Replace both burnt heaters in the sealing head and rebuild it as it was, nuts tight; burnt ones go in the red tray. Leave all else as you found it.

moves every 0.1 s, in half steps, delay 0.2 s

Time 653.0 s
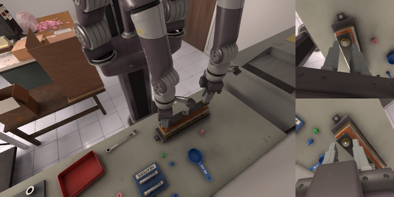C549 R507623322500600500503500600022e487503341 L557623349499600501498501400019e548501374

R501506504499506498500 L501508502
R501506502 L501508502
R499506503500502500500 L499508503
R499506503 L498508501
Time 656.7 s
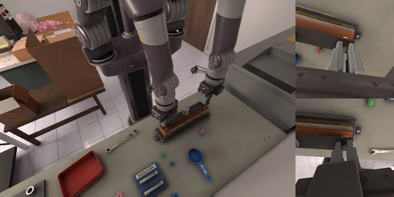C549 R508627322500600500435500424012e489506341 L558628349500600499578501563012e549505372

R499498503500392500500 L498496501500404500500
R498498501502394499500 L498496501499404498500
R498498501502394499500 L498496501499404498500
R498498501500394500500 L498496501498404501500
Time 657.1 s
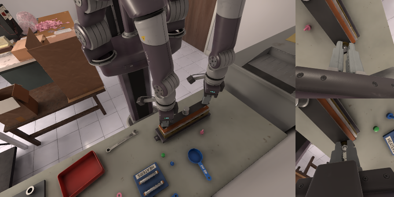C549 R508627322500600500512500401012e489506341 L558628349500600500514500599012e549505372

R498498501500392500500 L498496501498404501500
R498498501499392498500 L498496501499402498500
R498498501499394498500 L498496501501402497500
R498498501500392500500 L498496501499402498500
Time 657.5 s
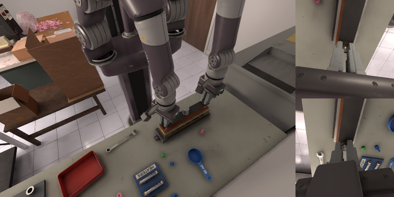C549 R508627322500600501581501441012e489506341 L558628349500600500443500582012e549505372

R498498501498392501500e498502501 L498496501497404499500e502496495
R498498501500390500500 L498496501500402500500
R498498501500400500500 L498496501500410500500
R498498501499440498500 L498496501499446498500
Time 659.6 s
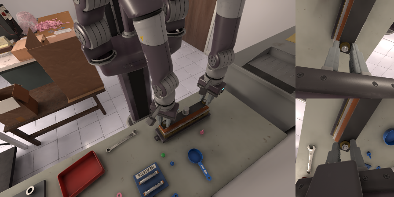C549 R508627322500600500585500448024e488506341 L558628349501600499446501584024e549505371

R500498500498614501500 L498498501501614502500
R498498501498612501500 L498498501500612500500
R499498503500614500500 L499498503500614500500
R499498503500614500500 L499498503500614500500
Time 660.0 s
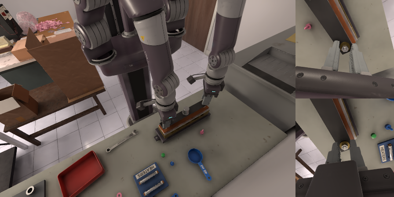C549 R508627322500600500515500401024e488506341 L557628349500600499530501595024e549505371

R499498503500614500500 L498498501500614500500
R498498501499614498500 L498498501501614502500
R498498501499614498500 L499498503501614502500
R499498503500614500500 L499498503500614500500
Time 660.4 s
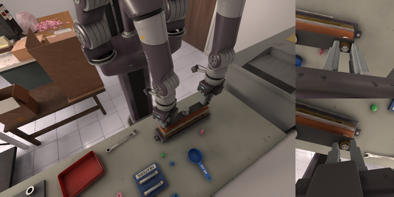C549 R508627322500600500435500424024e488506341 L557628349500600499592501539024e549505371

R499498503500614500500 L499498503500614500500
R500498500500614500500 L499500503500614500500
R498498501500614500500 L498500501500614500500
R498500501500614500500 L498498501500614500500
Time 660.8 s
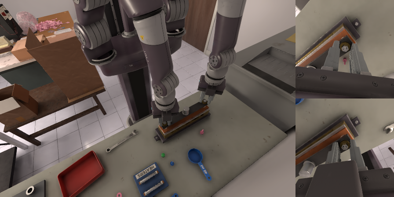C549 R508627322500600500400500502024e488506341 L557628349499600500589501454024e549505371

R499500503500614500500 L499498503501614502500
R499498503500612500500 L501498502501612502500
R499498503498612501500 L501498502498612501500
R500498500498604501500 L499498503498604501500
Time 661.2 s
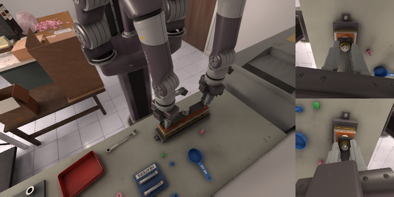C549 R508627322500600500438500578024e488507341 L557628349499600501521501402024e549505371

R500498500499566498500 L498498501500566500500
R498498501499522498476 L498498501500522500476
R499498503500504500500
R499498503
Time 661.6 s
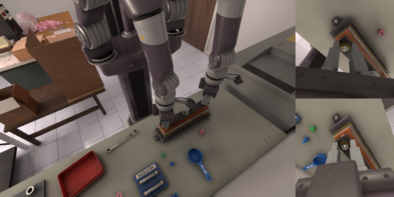C549 R508627322500600500494500600024e488507341 L557628349500600501462501408024e549505371

hold
R498498501500490500500 L498498501500492500500
R498498501500450500500 L498498501500452500500
R499498503500408500500 L498498501499408498500
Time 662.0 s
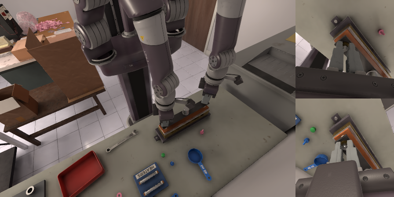C549 R508627322500600500493500600012e488506341 L557628349500600501462501407012e549505371

R499498503500390500500 L498498501499390498500
R499498503500388500500 L498498501500388500500
R499498503500388500500 L498498501500388500500
R499498503502386499500 L498498501500386500500
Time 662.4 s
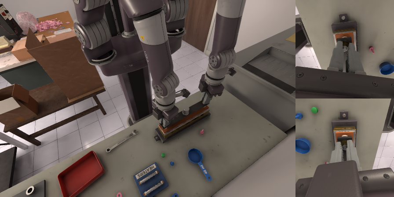C549 R508627322500600500432500573012e488506341 L557628349500600501529501404012e549505371

R499498503502388499500 L498498501500388500500
R499498503500386500500 L498498501499386498500
R499498503500386500500 L498498501499386498500
R499498503500388500500 L498498501500388500500
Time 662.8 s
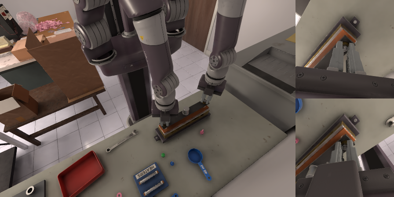C549 R508627322500600500400500495012e488506341 L557628349499600500592501461012e549505372

R499498503500386500500 L498498501500386500500
R499498503500386500500 L498498501500386500500
R499498503500388500500 L498498501499388498500
R499498503500386500500 L498498501499386498500
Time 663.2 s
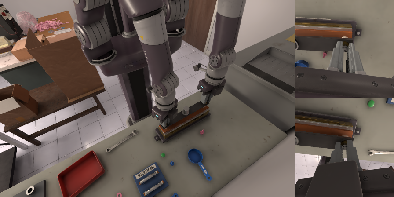C549 R508627322500600500440500420012e488506341 L558628349500600500589501545012e549505372

R498498501500386500500 L498498501500388500500
R498498501500386500500 L498498501500388500500
R498498501500388500500 L498498501499386498500
R498498501500388500500 L498498501499386498500
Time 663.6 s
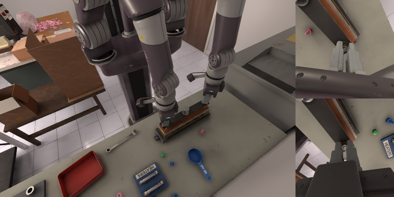C549 R508627322500600500523500403012e488506341 L558628349500600500523500597012e549505372

R498498501500386500500 L498498501499386498500
R498498501500388500500 L498498501499388498500
R498498501500386500500 L498498501499388498500
R498498501500386500500 L498498501499386498500
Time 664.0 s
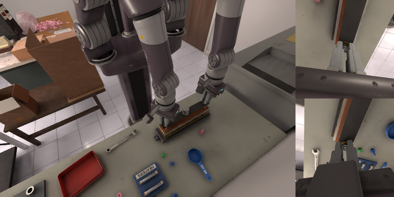C549 R508627322500600500589500455012e488506341 L558628349501600500440500580012e548505372

R498498501500386500500 L498498501499386498500
R498498501500396500500 L498498501497396499500
R498498501500436500500 L498498501497434499500
R498498501500478500500 L498498501500478500500
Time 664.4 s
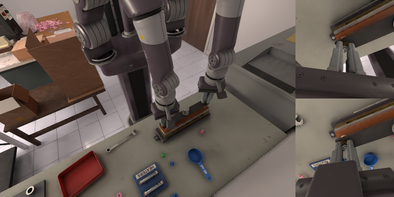C549 R508627322500600500592500538012e488506341 L558628349501600501400500506012e548505372

hold
hold
R498498501500500500512 L498498501500500500512
hold
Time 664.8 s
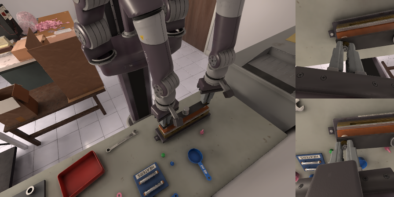C549 R508627322500600500583500555012e488506341 L558627349500600501401500487012e548505372

hold
hold
R499498503500508500500 L499498503500508500500
R499498503498548501500 L499498503500548500500
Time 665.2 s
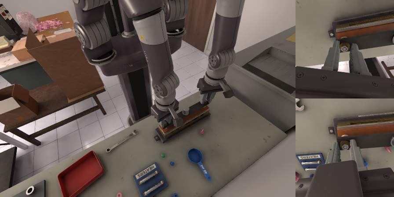C549 R508627322500600500583500555024e488506341 L557627349500600501401500487024e548505372

R499498503498592501500 L499498503500592500500
R499500503500612500500 L498500501500612500500
R500500500500612500500 L500500500498612501500
R498498501500614500500 L500498500499614503500
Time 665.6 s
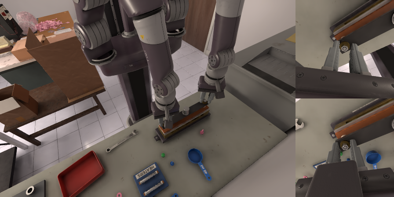C549 R508627322500600500599500511024e488506342 L557627349501600500406501534024e548505372

R499498503500614500500 L499498503501614502500
R499498503498612501500 L497498503500612500500
R498498501498612501500 L498498501500612500500
R498498501500614500500 L498498501500614500500
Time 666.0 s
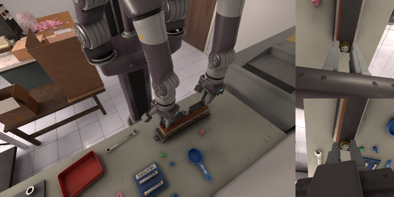C549 R508627322500600500572500431024e488506341 L558628349500600500466501594024e549505372

R498500501500614500500 L499500503500614500500
R499500503500612500500 L499498503501612502500
R501498502500614500500 L499498503501614502500
R499498503500614500500 L498498501500614500500
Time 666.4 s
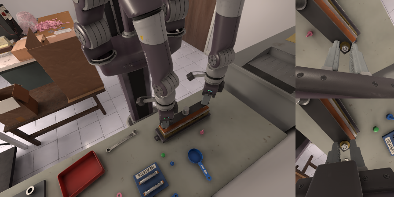C549 R508627322500600500494500400024e488506341 L557628349500600499549501587024e548505372

R498498501500614500500 L498498501500614500500
R498498501500614500500 L498498501500614500500
R499498503500616500500 L499500503500614500500
R499498503500614500500 L499500503501614502500
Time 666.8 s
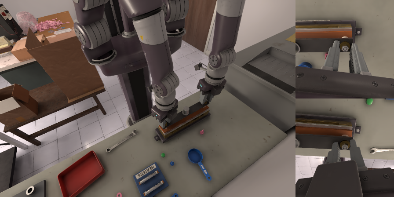C549 R508627322500600500420500440024e488506341 L557627349499600499598501518024e549505372

R498498501498614501500 L499498503501614502500
R498500501498614501500 L499498503500614500500
R499500503499612498500 L498498501500614500500
R499498503499612498500 L500498500500614500500
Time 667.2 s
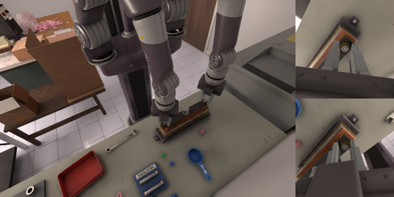C549 R508627322500600500403500524024e488506342 L557628349499600500577501436024e549505372

R498498501500614500500 L500498500498614501500
R498498501500614500500 L499498503499614503500
R499498503500606500500 L499498503500604500500
R499498503500564500500 L498498501500564500500
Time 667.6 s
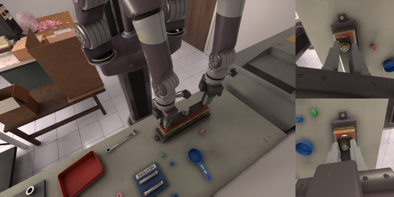C549 R508627322500600500456500590024e488506342 L557628349499600501500501400024e549505372

R498498501500522500476 L498498501500522500476
hold
R501500502
hold
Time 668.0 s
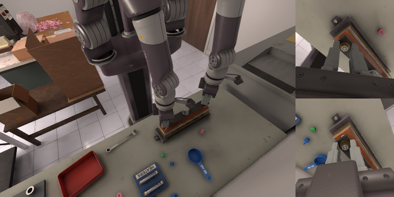C549 R508626322500600500494500600024e487506342 L557627349500600501461501408024e548505372

hold
hold
hold
hold
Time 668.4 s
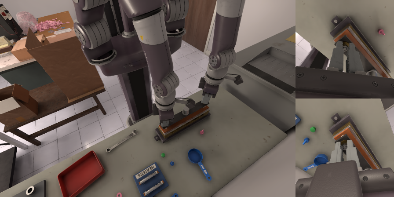C549 R508627322500600500494500600012e488507342 L557627349500600501462501408012e548505372

R498498501500492500500 L498498501500492500500
R498498501500452500500 L498498501500452500500
R498498501500408500500 L498498501499410498500
R498498501500390500500 L498498501499390498500
R498498501500388500500 L498498501500388500500
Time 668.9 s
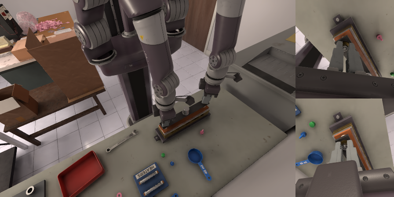C549 R508627322500600500468500595012e488507342 L557627349499600501487501401012e548505372

R499498503500388500500 L498498501500388500500
R499498503500388500500 L499498503500388500500
R499498503500388500500 L499498503500388500500
R499498503500386500500 L498498501500386500500
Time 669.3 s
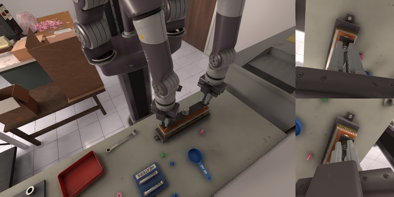C549 R508627322500600500407500538012e488506342 L557627349499600500567501426012e549505372

R499498503500386500500 L498498501502388499500
R498498501502388499500 L498498501501388497500
R498498501502388499500 L498498501499386498500
R498498501500386500500 L498498501498386501500
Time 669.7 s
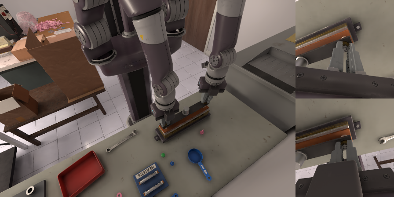C549 R508627322500600500412500453012e488506342 L558627349499600500600501503012e549505372

R498498501498388501500 L498498501498388501500
R498498501500388500500 L498498501500388500500
R498498501500388500500 L498498501499388498500
R498498501500386500500 L498498501499386498500
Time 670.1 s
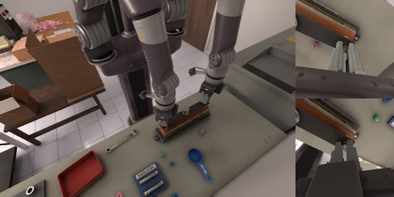C549 R508626322500600500479500402012e487506342 L558627349500600499562501579012e549505372

R498498501500386500500 L498498501500388500500
R498498501500386500500 L498498501500386500500
R498498501500388500500 L498498501499386498500
R498498501500386500500 L498498501499386498500
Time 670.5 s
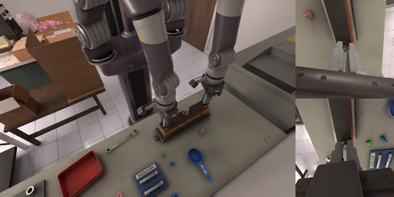C549 R508626322500600500561500421012e488506342 L558627349500600500480500598012e548505372

R498498501500386500500 L498498501499388498500
R498498501500386500500 L498498501499386498500
R498498501500386500500 L498498501499384498500
R498498501500396500500 L498498501499394498500
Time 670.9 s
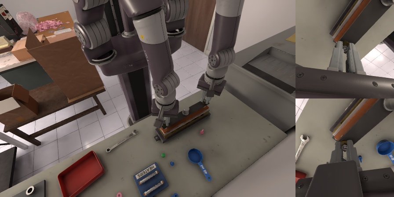C549 R508626322499600500600501497012e488506342 L558627349501600500412500547012e548505372

R498498501500436500500 L498498501499436498500
R498498501500476500500
hold
L498498501500500500500
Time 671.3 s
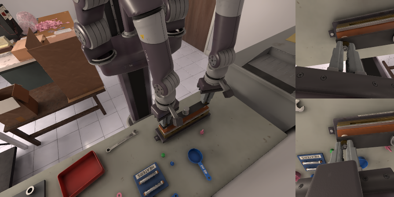C549 R508626322499600500584501555012e488506342 L557627349501600501401501487012e548505373

hold
hold
R498498501500502500512 L498498501500500500512
hold
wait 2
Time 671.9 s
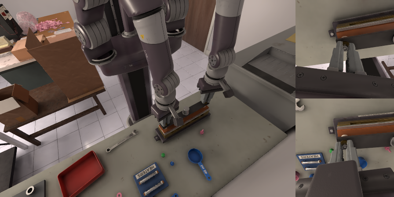C549 R508626322499600500583501555023e488506342 L557627349501600501401501487013e548505373

R499498503500508500500 L499498503500508500500
R499498503499548498500 L499498503498548501500
R499498503499590498500 L500498500498592501500
R499500503500610500500 L498498501500610500500
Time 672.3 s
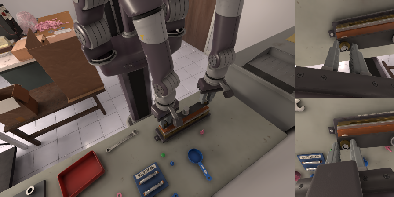C549 R508626322499600500585501553024e488506342 L557627349501600501401501489024e548505373

R498500501500614500500 L499500503500614500500
R498498501500612500500 L499500503501612502500
R499498503500614500500 L498498501501614502500
R499498503500614500500 L498498501500614500500
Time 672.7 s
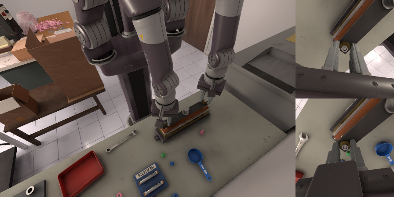C549 R508626322500600500598500479024e487506342 L557627349501600500421501562024e548505373

R498498501500614500500 L499498503500614500500
R498498501500614500500 L498498501500614500500
R501498502500612500500 L498498501501612502500
R501498502500614500500 L498498501501614502500
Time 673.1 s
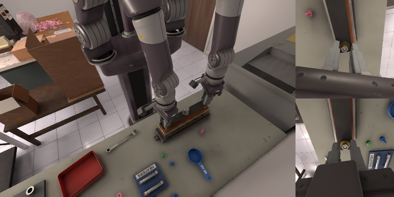C549 R508626322500600500546500411024e487506342 L557627349501600500498500600024e548505373

R498498501500612500500 L501498502498612501500
R498500501500612500500 L499498503500614500500
R499500503500614500500 L499498503500614500500
R499498503500614500500 L498500501501614502500
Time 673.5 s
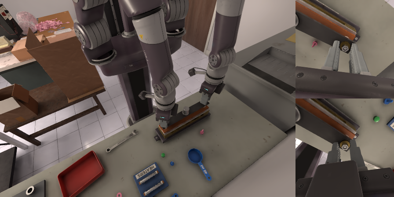C549 R508626322500600500462500407024e487506342 L558627349500600499574501567024e549505373

R498498501500614500500 L498500501501616502500
R498498501500614500500 L499498503500614500500
R499498503500612500500 L499498503500612500500
R499498503500612500500 L499498503500612500500
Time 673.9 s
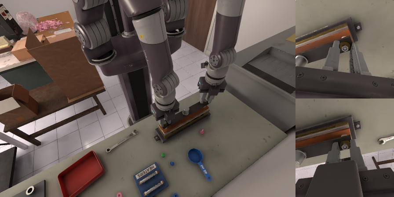C549 R508626322500600500409500460024e487506342 L557627349499600500600501496024e549505373

R499498503500616500500 L499498503500614500500
R498498501498614501500 L498498501500614500500
R498498501498612501500 L498498501500612500500
R501500502499612498500 L501498502501612502500
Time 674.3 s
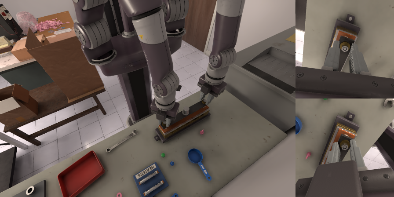C549 R508626322500600500416500554024e487506342 L557627349499600501552501415024e548505373

R501500502499606498500 L501498502499606503500
R498498501500564500500 L498498501498564501500
R498498501500520500476 L498498501500520500476
hold
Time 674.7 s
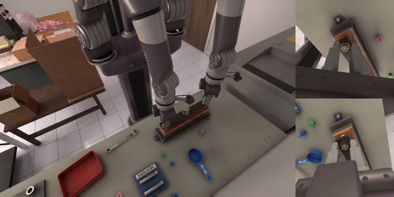C549 R508626322500600500485500599024e487506342 L558627349499600501470501405024e549505373

hold
hold
R498498501500492500500 L498498501499492498500
R498498501500452500500 L498498501499452498500
